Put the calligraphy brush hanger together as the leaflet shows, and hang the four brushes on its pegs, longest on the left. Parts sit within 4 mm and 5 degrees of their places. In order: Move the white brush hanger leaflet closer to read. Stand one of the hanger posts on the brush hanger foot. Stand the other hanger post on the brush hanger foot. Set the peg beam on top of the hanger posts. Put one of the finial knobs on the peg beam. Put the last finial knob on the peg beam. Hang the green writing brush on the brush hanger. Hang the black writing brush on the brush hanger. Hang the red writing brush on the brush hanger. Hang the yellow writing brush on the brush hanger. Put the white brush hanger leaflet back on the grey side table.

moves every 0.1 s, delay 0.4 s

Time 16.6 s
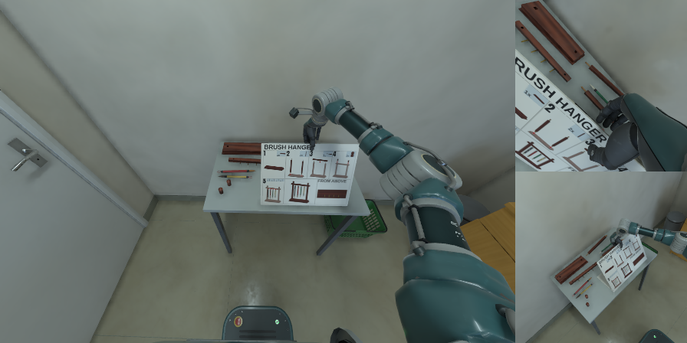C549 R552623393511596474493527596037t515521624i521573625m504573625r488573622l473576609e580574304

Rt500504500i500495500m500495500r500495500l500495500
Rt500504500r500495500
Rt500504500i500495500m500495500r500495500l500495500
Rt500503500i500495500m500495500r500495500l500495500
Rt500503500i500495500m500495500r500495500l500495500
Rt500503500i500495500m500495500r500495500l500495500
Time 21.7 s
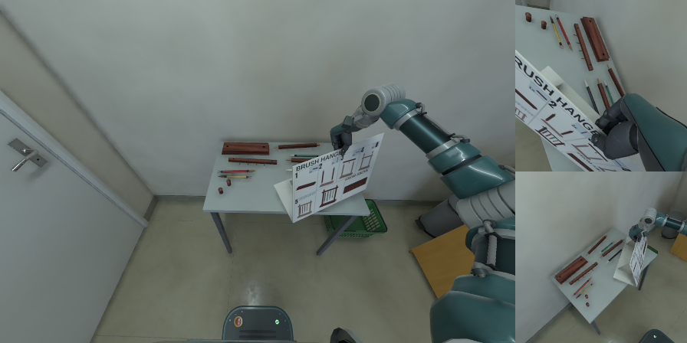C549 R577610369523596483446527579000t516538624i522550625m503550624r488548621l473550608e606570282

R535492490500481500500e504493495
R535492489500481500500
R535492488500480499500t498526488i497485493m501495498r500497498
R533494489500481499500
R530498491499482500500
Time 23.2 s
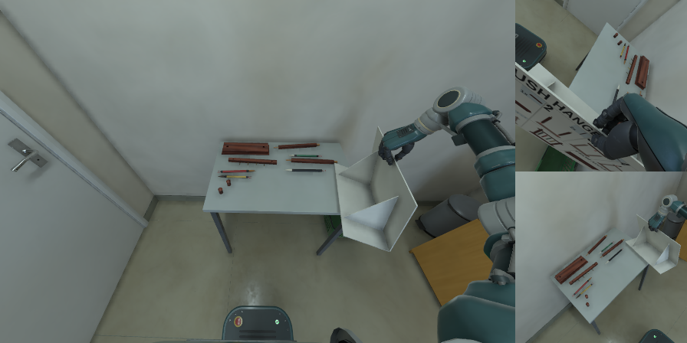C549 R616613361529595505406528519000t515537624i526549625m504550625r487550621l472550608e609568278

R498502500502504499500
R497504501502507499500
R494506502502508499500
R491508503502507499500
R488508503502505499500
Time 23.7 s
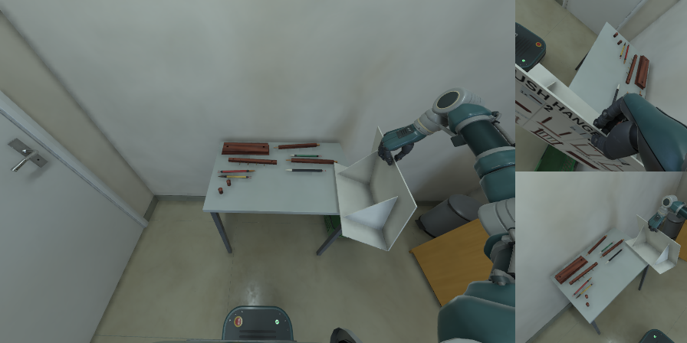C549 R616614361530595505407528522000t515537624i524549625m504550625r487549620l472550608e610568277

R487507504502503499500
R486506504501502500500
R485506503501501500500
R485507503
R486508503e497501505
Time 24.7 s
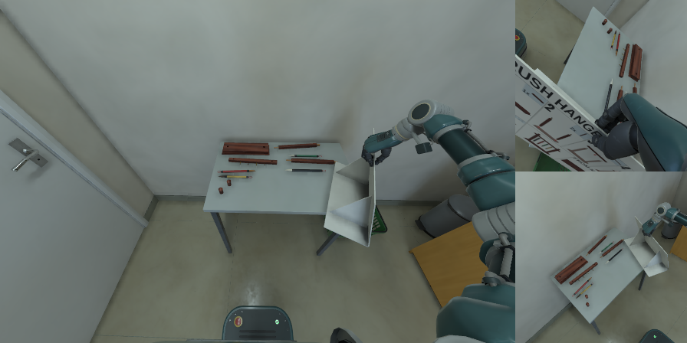C549 R605621367531595505410528534000t515537624i524549625m504550625r487549620l472550609e610572277

hold
Ri499485493r501495498
hold
Rt501514495i500492497m500498499r500498499
Rt499500500i499499500m500499500r500499500
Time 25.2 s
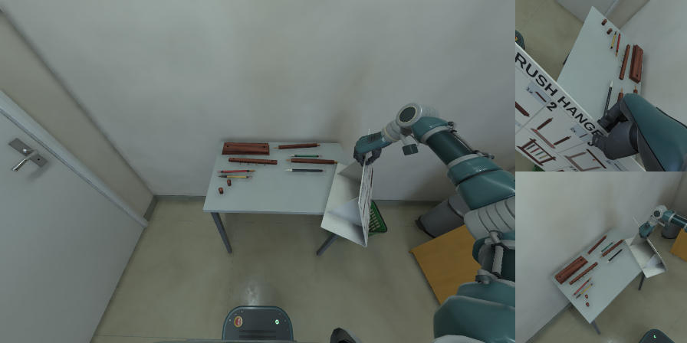C549 R601624368531595505410528534000t514538624i520551626m504550625r488549620l473550609e608573278

R499499499t500499500i498501500m500501500r500501500l500501500
Rt500498500i499501500m500502500r500501499l500502500
Rt500498500i499502500r500502499l500503500
Rt500498500i499502500m500503500r500503499l500503500
Rt500492500i500511500m500510500r500509500l499509500
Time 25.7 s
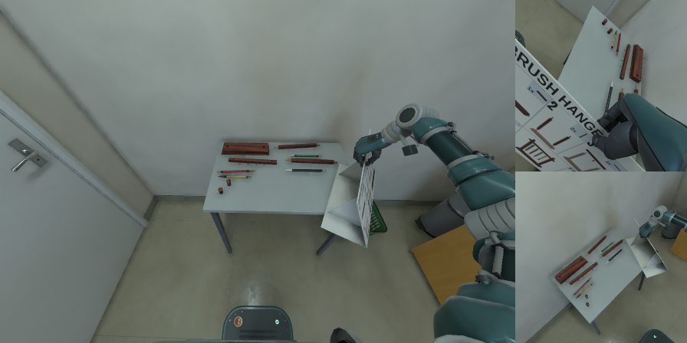C549 R601624368531595505410528534000t514536624i520552626m504551626r488550621l473550609e608573278

Rt501488500i501517501m500516500r500515501l499514501
Rt501486500i501516499m500516499r500520500l499515501
Rt501492500i501510499r500517500
Rt500497500m500505500r500508500l500509500
Rr499500501
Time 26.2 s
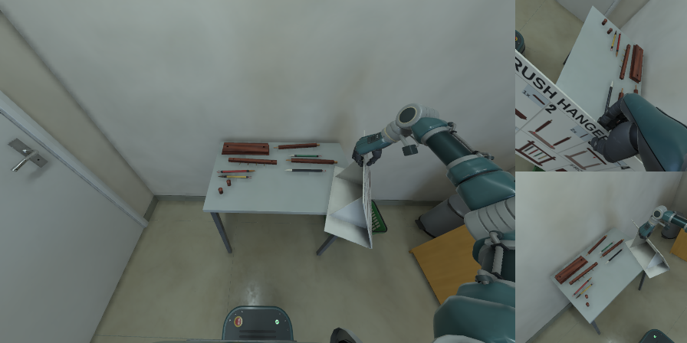C549 R601624368531595505410528534018t514529624i520562626m504561626r488561621l473560609e608573278

Rt500501500r499497501
hold
hold
Rr500499500
hold
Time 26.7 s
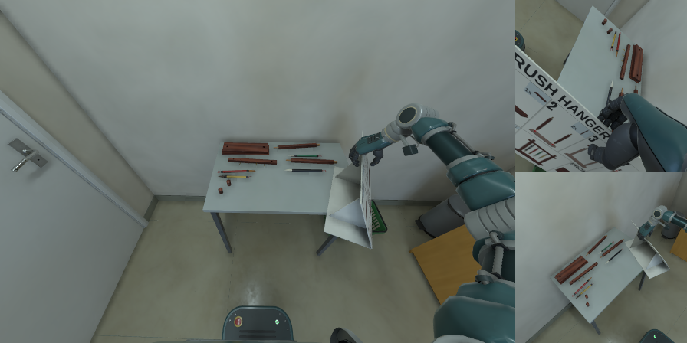C549 R601624368531595505410528534035t515521624i521572625m504572625r487574622l472574610e608573278

hold
R499492498
R499485498
R498477499
R498474499
R499476499
R499483499
R499491499
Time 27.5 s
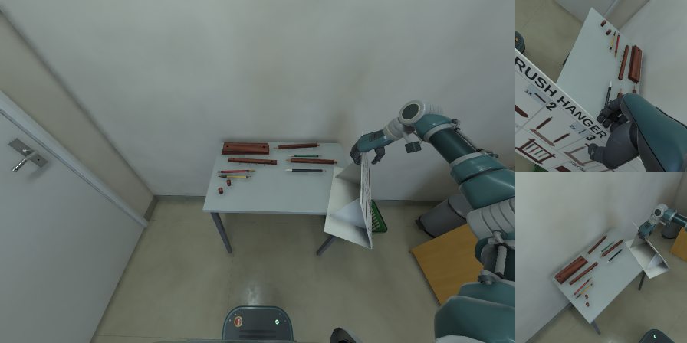C549 R601619368531595505410528534035t515522624i521572625m504572625r487572622l472574610e608572278

hold
hold
hold
B502500502
B507502506
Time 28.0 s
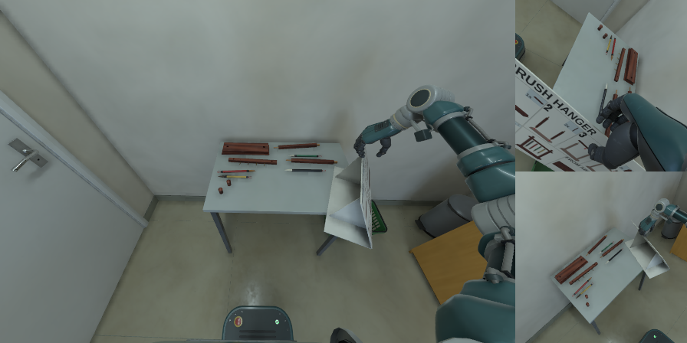C549 R601612368531595505410528534035t515522624i521572625m504572625r487572622l472574610e608569279

B516504512
B524506519
B532507526
B538509532
R499499499 B543511535
B547512538
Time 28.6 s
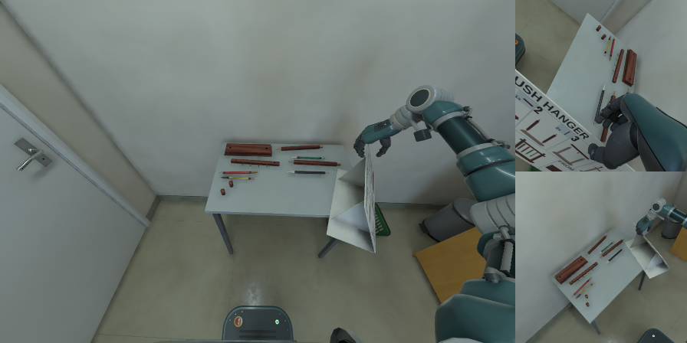C548 R601611369531595505410527534035t515522624i521572625m504572625r487572622l472574610e608569281

B550513540
B551513542
B550513541
B548512540
B545512537
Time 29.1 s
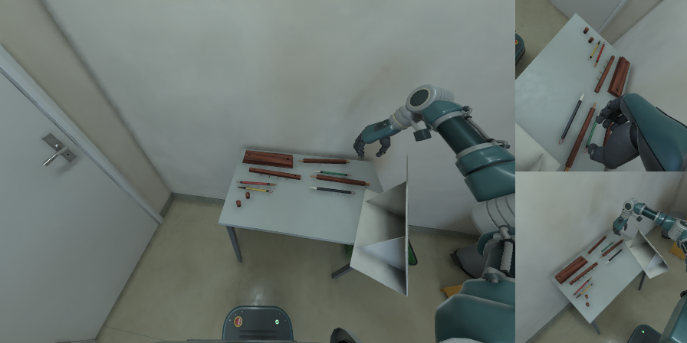C549 R601611368531595505410528534035t515522624i521572625m504572625r487572622l472574610e608569280

B541511534
B536509529
B530507524
B522505518
B514503512
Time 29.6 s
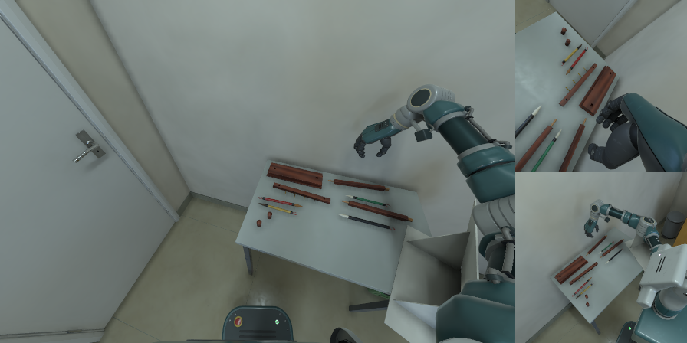C549 R601612367531595505410528534035t515522624i521572625m504572625r487572622l472574610e609569278

hold
hold
hold
R502504499501503500500 B501500501
R506511501502506499500
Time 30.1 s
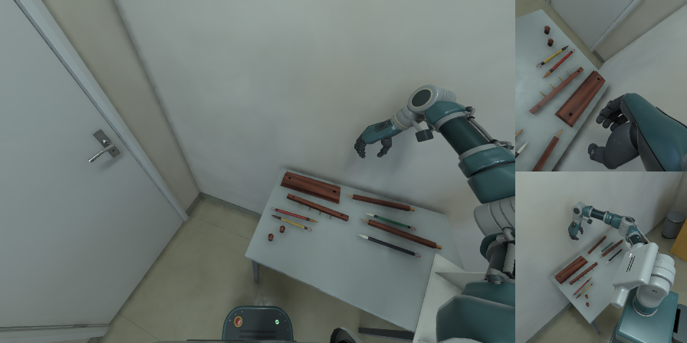C549 R601611367531595505410528534035t515522624i521572625m504572625r487572622l472574610e609569277

R511519500503509499500
R514524498505512499500
R516529496507515498500
R516533495509516498500
R515536495510516498500
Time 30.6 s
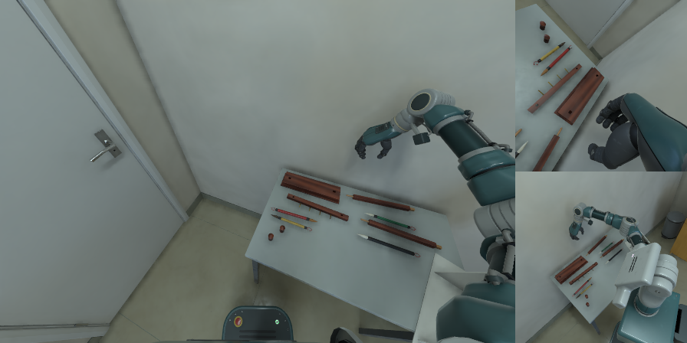C549 R604616368532595505413527542035t515522624i521572625m504572625r487572622l472574610e610571276

R515537494510516499500
R516537491510515499500
R517537489510515499500
R518536488511515500500
R519534488511516501500
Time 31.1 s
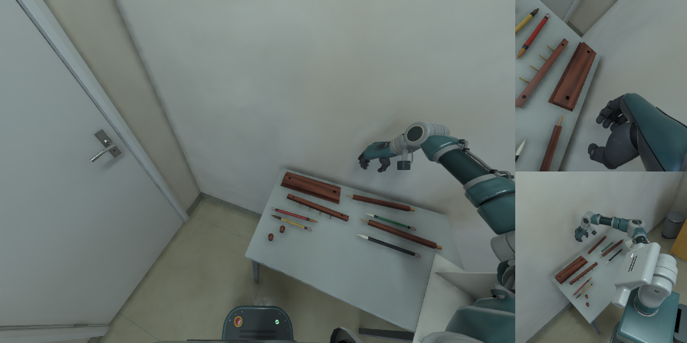C549 R613634367536593508430521568035t515522624i521572625m504572625r487572622l472574610e614576266

R521531488509516501500
R521528489508516501500
R522524491507517502500
R522521493506517502500e498507500
R523517495505518503500
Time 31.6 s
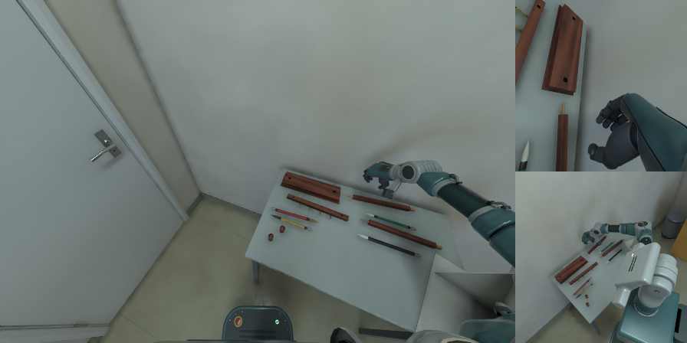C548 R624653361538592514453506588035t515522624i521572625m504572625r487572622l472574610e617579256

R522514497503518503500
R521511499501518503500
R520510502500518503500
R517510503500518503500
R514511504500516503500
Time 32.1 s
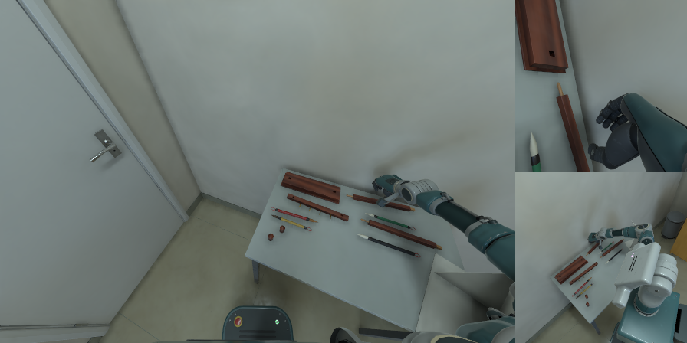C549 R636664359537593510483496598035t515522624i521572625m504572625r487572622l472574610e616583256

R510514503500513502500
R506517502500510501500
R502516500500506500500
R499512499501503500500
R499506498
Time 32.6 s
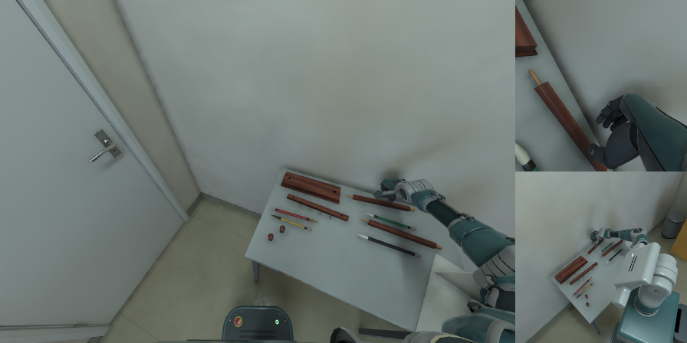C549 R645671360532595499513497599035t515522624i521572625m504572625r487572622l472574610e611590263

hold
R498498499
hold
R498499499
R498503499
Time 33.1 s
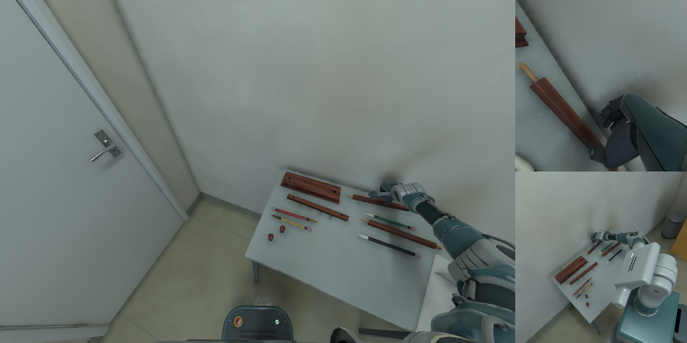C549 R646677361531595497518497598035t515522624i521572625m504572625r487572622l472574610e608594266

R498508499501500501500
R498513499
R498515499
R497513499
R497509498
R498504497
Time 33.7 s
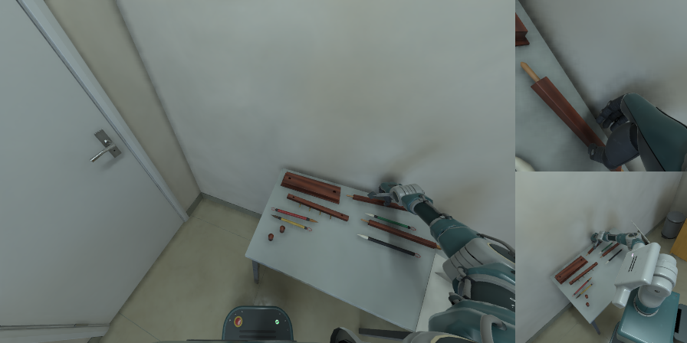C549 R646681361530595498519496598035t515522624i521572625m504572625r487572622l472574610e606596267

hold
hold
Rt500502500i501498500m500497500r500497500l500498500
Rt500504500i501496500m500495500r500494500l500496500
Rt500504500m500495500l500496500
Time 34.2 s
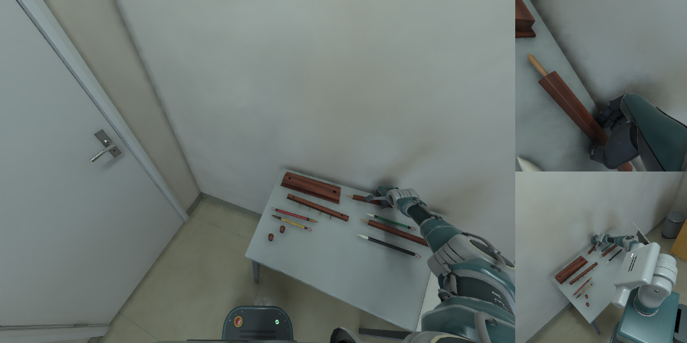C549 R646685361530595498519496598035t515522624i521572625m504572625r487572622l472574610e603599270

Rt500504500i500495500m500494500r500494500l500495500
Rt500504500i500495500m500495500r500494500l500495500
Ri500495500m500494500r500494500l500495500
R498500498t500504500i500494500m500494500r500494500l500494500
Rt500504500i500494500m500494500r500494500l500494500
Rt500499500i500494500m500497500r500494500l500494500
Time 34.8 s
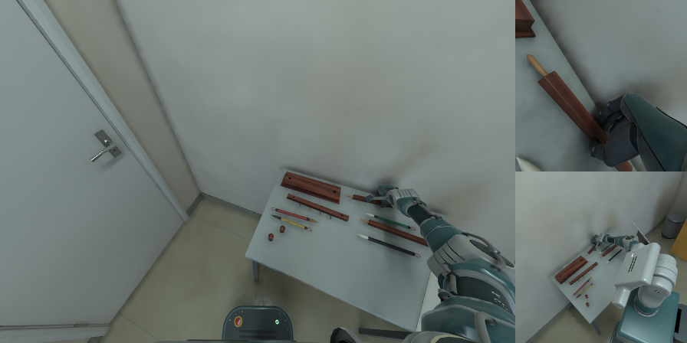C549 R646685361530595499519496598024t515527624i521568626m504564626r487564622l472568610e603599270

Ri500493499m500500499r500494500l500494500
Ri500493500r500499499l500494500
Ri500493499l500494500
Rt500504499i500498499m500499500r501498499l500498500
Rt501510498i500496498m500497499r501499500
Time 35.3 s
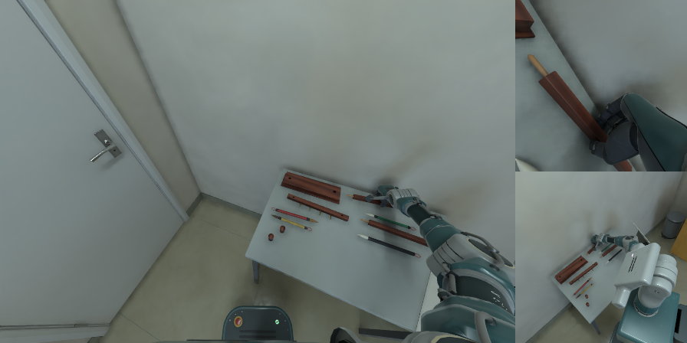C549 R646685362530595499518495598019t515527625i521562626m504559626r487556622l472559610e603599270

Rt501514497i500494498m500496499
Rt501515497i500493498r500498499
Ri499492498m501496499
Ri499491497
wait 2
R498493497500501501500
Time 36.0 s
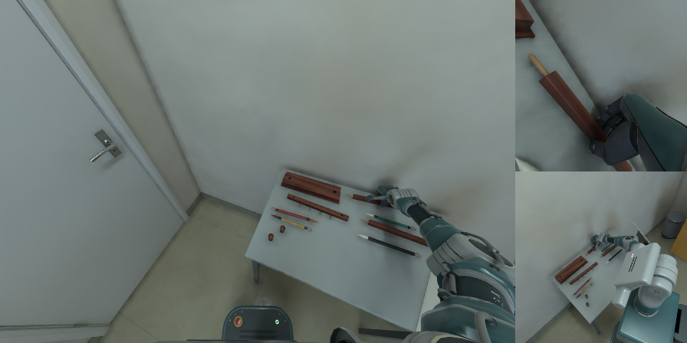C549 R646685361530595499518496598015t515529625i521559626m504558625r487556622l472555610e603599270

R497484496500501502500
R496475495502501506500t500512497i500493498
R492471493505501510500t500510498i500494498m500497499r500499500
R486469491506501514500t500511497i500493498
R480470490506502517500t500513496i500492497m500496498
R476471491507502518500t501514496
R474473493507502518500i499492497m500495498
